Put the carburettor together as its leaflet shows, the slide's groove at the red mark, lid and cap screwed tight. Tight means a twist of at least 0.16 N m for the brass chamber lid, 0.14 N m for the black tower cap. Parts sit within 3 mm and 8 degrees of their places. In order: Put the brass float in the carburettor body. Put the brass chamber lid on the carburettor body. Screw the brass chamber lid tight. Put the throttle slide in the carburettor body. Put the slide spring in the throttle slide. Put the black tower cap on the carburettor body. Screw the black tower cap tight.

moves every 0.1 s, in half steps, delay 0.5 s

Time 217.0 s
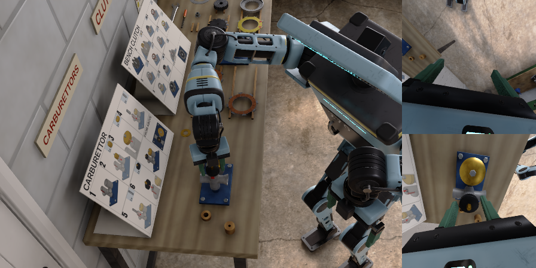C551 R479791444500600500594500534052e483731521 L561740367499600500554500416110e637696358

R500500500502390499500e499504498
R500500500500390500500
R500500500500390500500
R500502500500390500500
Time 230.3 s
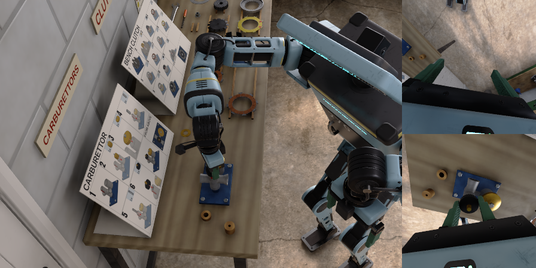C551 R479792444500600500492500600041e482736522 L561740367499600500554500416110e637696358

R503500501500594500500
R503500501500576500500
R503500501500546500500
R503500501500516500500
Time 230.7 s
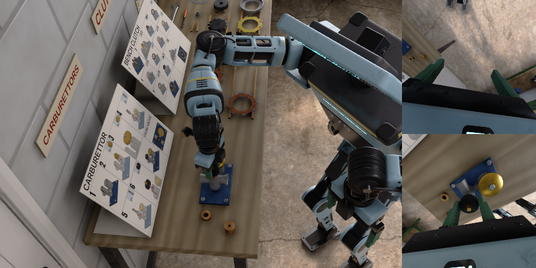C551 R479792444500600500569500572041e483734521 L561740367499600500554500416110e637696358

hold
hold
R500500500500500500500
hold
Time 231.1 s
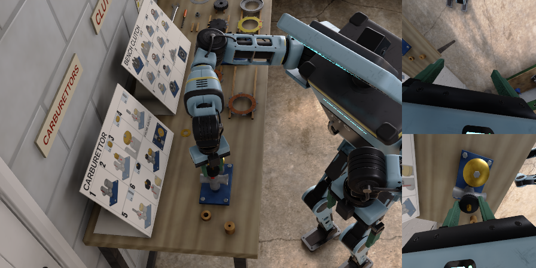C551 R479792444500600500597500524041e483732521 L561740367499600500554500416110e637696358

hold
hold
R500500500500500500511
hold
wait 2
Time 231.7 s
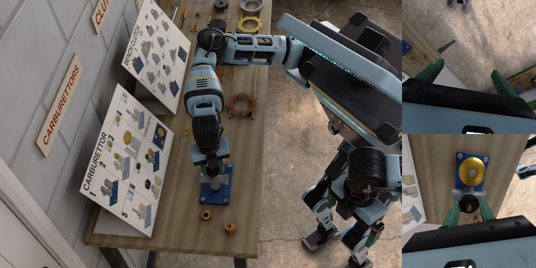C551 R479792444500600500597500523041e483732521 L561740367499600500554500416110e637696358

R500500500500492500500
R502500499500468500500
R503500501500442500500
R501502502500422500500
R500502500500412500500
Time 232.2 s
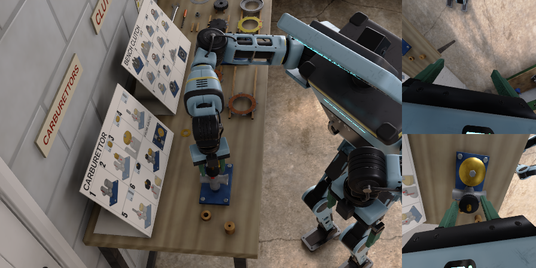C551 R479792444500600500597500522052e483732521 L561740367499600500554500416110e637696358

R500500500500408500500
R500500500500406500500
R500500500500406500500e499504498
R500500500500410500500
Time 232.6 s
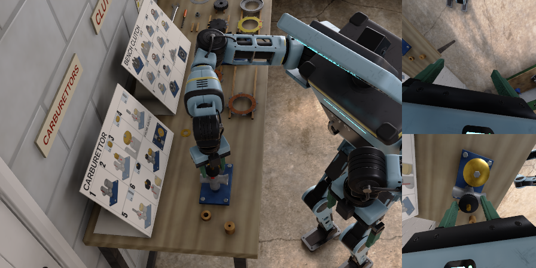C551 R479792444500600500586500551052e483734522 L561740367499600500554500416110e637696358

R500500500500422500500
R500502500502440499500
R500500500500466500500
R500500500500488500460
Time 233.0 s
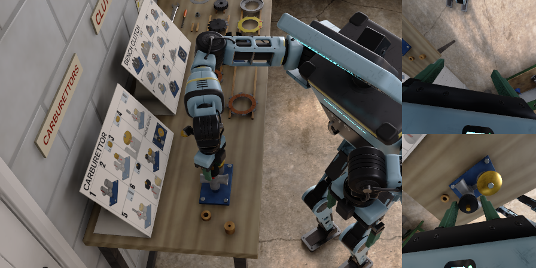C551 R480792444500600500532500595052e482736522 L561740367499600500554500416110e637696358

R498500501500498500460
R500500500500500500460
R500500500500500500460
R500500500500506500490
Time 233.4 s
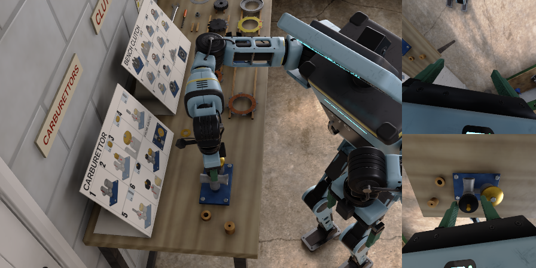C551 R480792444500600500479500598052e482737522 L561740367499600500554500416110e637696358

R500500500500530500490
R500500500500554500490
R498500501500566500500e502490499
R498500501500568500500
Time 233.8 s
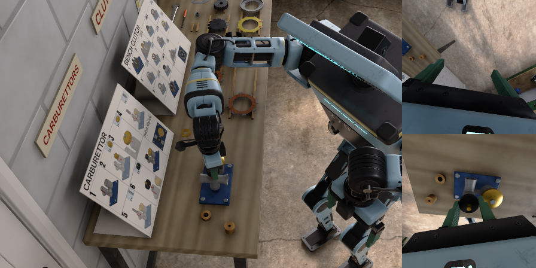C551 R479792444500600500477500597041e482737522 L561740367499600500554500416110e637696358

R499500503500568500500
R499500503500568500500
R499500503501566502500
R499500503501562502500
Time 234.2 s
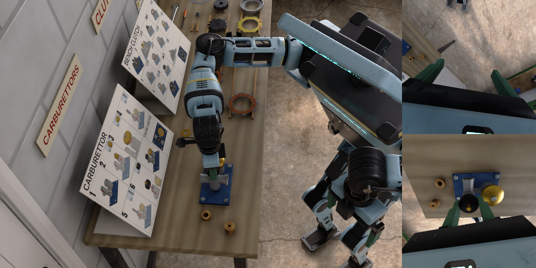C551 R480792444500600500505500600041e482736521 L561740367499600500554500416110e637696358

R499500503500554500500e502488499
R499500503500544500500
R499500503500534500500
R499500503500526500500
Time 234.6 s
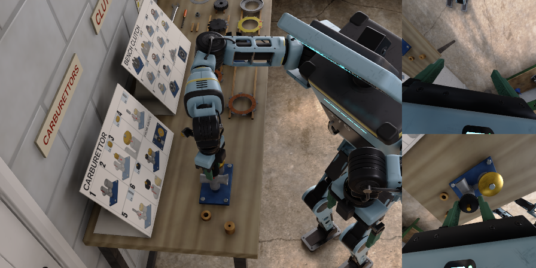C551 R479792444500600500554500584041e482735521 L561740367499600500554500416110e637696358

hold
R502500504501504502500
hold
hold
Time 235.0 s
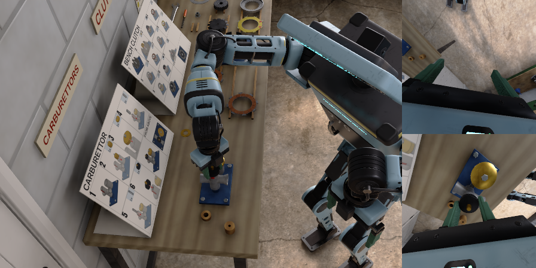C551 R479792444500600500581500558041e483733521 L561740367499600500554500416110e637696358

R502500504500506500500
R502500504500512500500
R502500504500510500500
hold
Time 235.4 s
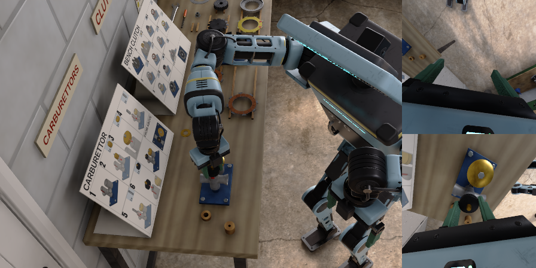C551 R479792444500600500586500551041e483733521 L561740367499600500554500416110e637696358

hold
R502500504500506500500
R502500504500512500500
hold
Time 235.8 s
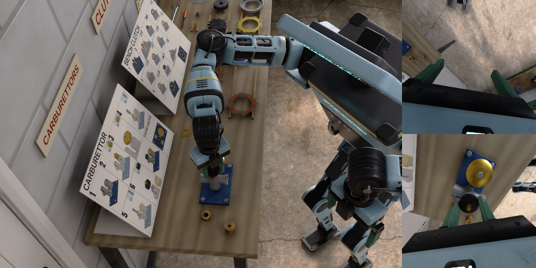C551 R479792444500600500589500546041e483733521 L561740367499600500554500416110e637696358

R502500504503504501500
hold
R502500504500500500500
hold
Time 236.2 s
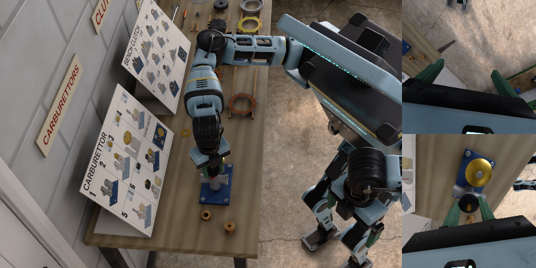C551 R479792444500600499591500542041e483733522 L561740367499600500554500416110e637696358

R502500504500502500500
R502500504502516499500
R502500504502528499500
R502500504500520500500
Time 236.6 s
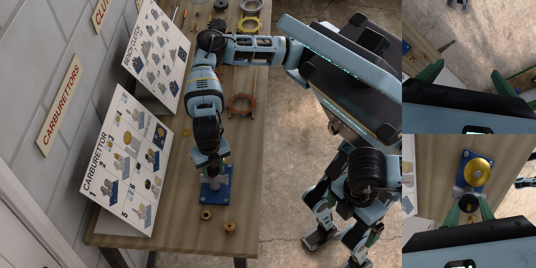C551 R479792444500600500592500540041e483733521 L561740367499600500554500416110e637696358

hold
hold
R502500504502506499500
R502500504502512499500
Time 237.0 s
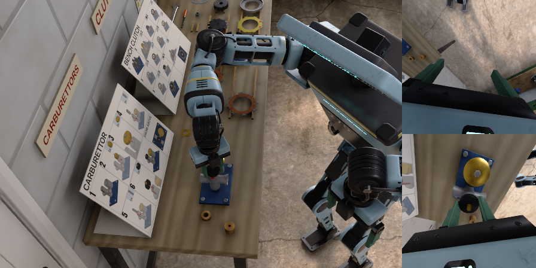C551 R479792444500600500595500532041e483733521 L561740367499600500554500416110e637696358

R502500504502510499500
hold
hold
R500500500500500500500
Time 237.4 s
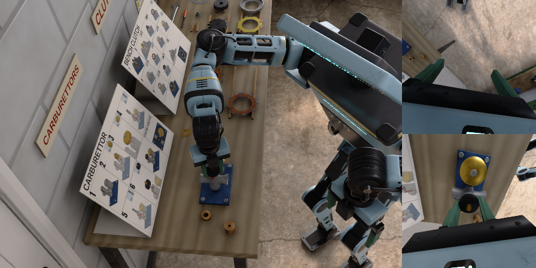C551 R479792444500600499597500525041e483733521 L561740367499600500554500416110e637696358

hold
hold
hold
R501500502500498500511
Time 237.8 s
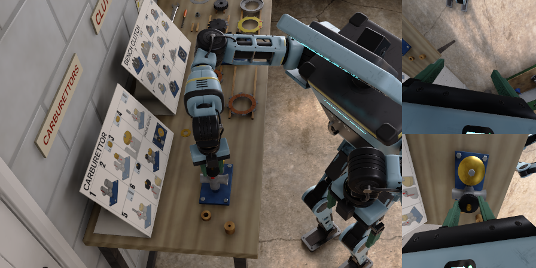C551 R479792444500600499598500520041e483733521 L561740367499600500554500416110e637696358

hold
R500500500500500500500
hold
R500500500500498500500
R501500502500476500500
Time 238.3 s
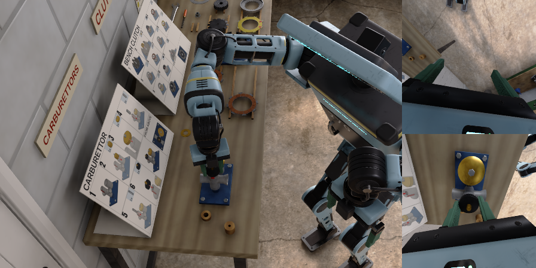C551 R479792444500600499598500520045e483733521 L561740367499600500554500416110e637696358

R501500502502448499500
R501500502502426499500
R500500500500412500500
R500500500500404500500
R500500500500402500500
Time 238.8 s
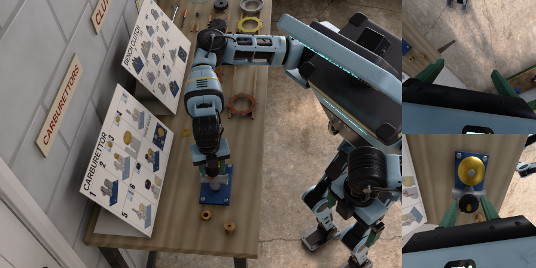C551 R479792444500600499597500523052e483733522 L561740367499600500554500416110e637696358

R500500500500402500500e499504503
R500500500500404500500
R500500500500416500500
R500498500500434500500
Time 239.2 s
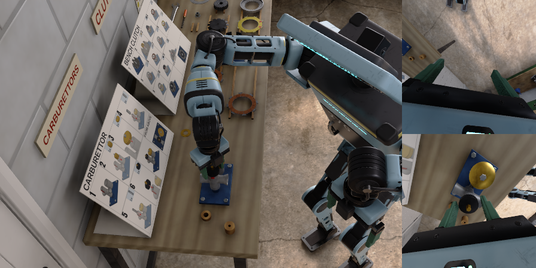C551 R479792444500600500561500579052e482735521 L561740367499600500554500416110e637696358

R500500500500458500500
R500500500500482500460
R500500500500494500460
R500500500500500500460
